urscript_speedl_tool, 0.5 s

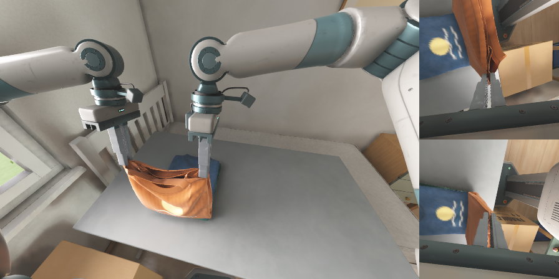R -14 310 232, -5 97 -26, -17 -26 -95, 6. L -251 317 279, -6 96 -26, -25 -26 -93, 7. Base. Camera 667, 0 65 76, 100 0 0

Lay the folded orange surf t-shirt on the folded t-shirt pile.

speedl(in_tool([0.002, -0.056, 0.043, -0.06, -0.01, 0.00]), a=5) # right
rq_move(241) # right
speedl(in_tool([-0.002, -0.052, 0.044, -0.05, -0.01, 0.00]), a=5) # left
rq_move(240) # left
set_base([0.000, 0.000, 0.000])
